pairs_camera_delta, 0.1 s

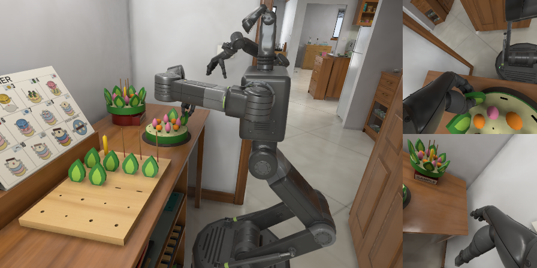R 86 -340 1444, -6 91 40, -81 -28 51, 96, tips 15 -12 123, 21 106 124, 4 106 125, -13 107 122, -28 104 102. L -84 -99 1303, -28 92 26, -80 -7 -60, 4, tips 15 -38 124, 23 -57 125, 6 -57 125, -10 -42 56, -22 -42 51. Base. Camera 536, 5 -91 -40

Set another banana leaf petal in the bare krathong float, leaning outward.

R: position x=+0 y=+0 z=+0 rotation rx=+0.1 ry=+0.0 rz=+0.0 | L: position x=+0 y=+2 z=+1 grip=-4 thumb thumb_x=+2 thumb_y=-14 thumb_z=-5 index index_x=-1 index_y=+7 index_z=-3 middle middle_x=+0 middle_y=+7 middle_z=-4 ring ring_x=+0 ring_y=+0 ring_z=+0 little little_x=+0 little_y=+0 little_z=+0 | base forward=+0 left=+0 turn_left=+0.0
